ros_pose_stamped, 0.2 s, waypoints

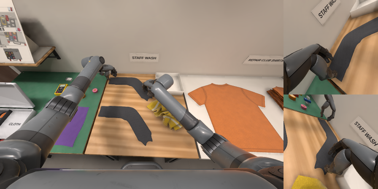R 591 -43 848, 3 2 -100, 84 54 4, 37, tips 17 20 123, 26 74 125, 6 73 125, -15 74 121. L 746 237 848, 3 -2 -100, -80 60 -4, 37, tips 17 -20 123, 26 -73 125, 6 -74 124, -15 -74 121. Base. Head 0 53. Camera 124 0 1435, 61 0 -80, 0 -100 0
right_pose: {position: {x: 0.5905, y: -0.0427, z: 0.8478}, orientation: {x: 0.478, y: 0.878, z: 0.019, w: 0.009}}
right_gripper: {position: 0.0371}
right_thumb: {thumb_x: 0.0168, thumb_y: 0.0199, thumb_z: 0.1232}
right_index: {index_x: 0.0260, index_y: 0.0737, index_z: 0.1248}
right_middle: {middle_x: 0.0056, middle_y: 0.0732, middle_z: 0.1245}
right_ring: {ring_x: -0.0150, ring_y: 0.0741, ring_z: 0.1211}
left_pose: {position: {x: 0.7460, y: 0.2374, z: 0.8479}, orientation: {x: -0.450, y: 0.893, z: -0.016, w: 0.010}}
left_gripper: {position: 0.0373}
left_thumb: {thumb_x: 0.0169, thumb_y: -0.0195, thumb_z: 0.1233}
left_index: {index_x: 0.0259, index_y: -0.0731, index_z: 0.1247}
left_middle: {middle_x: 0.0056, middle_y: -0.0736, middle_z: 0.1241}
left_ring: {ring_x: -0.0150, ring_y: -0.0737, ring_z: 0.1210}
base: {forward: 0.0000, left: 0.0000, turn_left: 0.000}
head: {pan: 0.000, tilt: 0.920}

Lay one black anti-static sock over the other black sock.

right_pose: {position: {x: 0.5909, y: -0.0426, z: 0.8305}, orientation: {x: 0.479, y: 0.878, z: 0.019, w: 0.009}}
right_gripper: {position: 0.0370}
right_thumb: {thumb_x: 0.0169, thumb_y: 0.0193, thumb_z: 0.1236}
right_index: {index_x: 0.0259, index_y: 0.0735, index_z: 0.1244}
right_middle: {middle_x: 0.0056, middle_y: 0.0732, middle_z: 0.1241}
right_ring: {ring_x: -0.0155, ring_y: 0.0746, ring_z: 0.1210}
left_pose: {position: {x: 0.7464, y: 0.2367, z: 0.8306}, orientation: {x: -0.450, y: 0.893, z: -0.017, w: 0.011}}
left_gripper: {position: 0.0375}
left_thumb: {thumb_x: 0.0170, thumb_y: -0.0194, thumb_z: 0.1233}
left_index: {index_x: 0.0260, index_y: -0.0731, index_z: 0.1243}
left_middle: {middle_x: 0.0056, middle_y: -0.0736, middle_z: 0.1242}
left_ring: {ring_x: -0.0151, ring_y: -0.0744, ring_z: 0.1210}
base: {forward: 0.0001, left: 0.0000, turn_left: 0.000}
